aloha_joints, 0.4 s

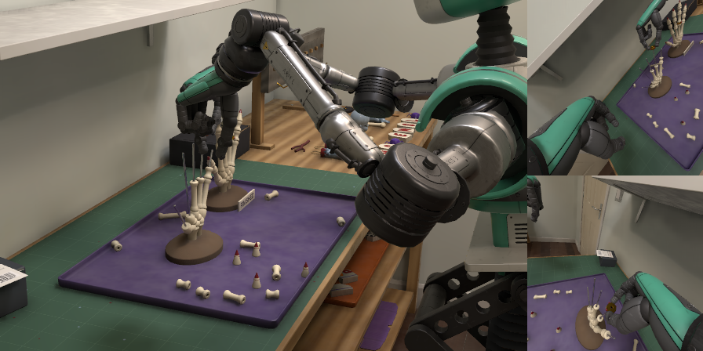R joints 83 24 -51 77 84 -73 4, 606 0 249, -17 31 -93, 71 70 10, 7, tips 15 30 124, 16 61 126, 7 44 67, -10 42 60, -21 40 54. L joints 70 82 -31 120 91 -82 18, 460 300 304, 0 -1 -100, -94 33 0, 10, tips 15 -29 125, 15 -65 126, 6 -43 74, -10 -41 66, -22 -39 60. Torso joints 195. Base. Camera -6 1385 644, 31 -90 -31, -94 -34 3
[1.230, 1.432, -0.533, 2.097, 1.582, -1.430, 0.306, 0.11, 0.015, -0.029, 0.125, 0.015, -0.065, 0.126, 0.006, -0.043, 0.074, -0.010, -0.041, 0.066, -0.022, -0.039, 0.060, 1.455, 0.427, -0.887, 1.342, 1.472, -1.267, 0.068, 0.08, 0.015, 0.030, 0.124, 0.016, 0.061, 0.126, 0.007, 0.044, 0.067, -0.010, 0.042, 0.060, -0.021, 0.040, 0.054, 0.195, 0.000, 0.000, 0.000]

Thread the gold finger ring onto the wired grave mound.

[1.230, 1.433, -0.533, 2.097, 1.582, -1.430, 0.306, 0.11, 0.015, -0.029, 0.125, 0.015, -0.065, 0.126, 0.006, -0.043, 0.074, -0.010, -0.040, 0.066, -0.021, -0.039, 0.060, 1.440, 0.428, -0.891, 1.348, 1.465, -1.255, 0.066, 0.00, 0.016, 0.035, 0.123, 0.016, 0.056, 0.124, 0.007, 0.044, 0.067, -0.010, 0.042, 0.059, -0.021, 0.040, 0.054, 0.195, 0.000, 0.000, 0.000]
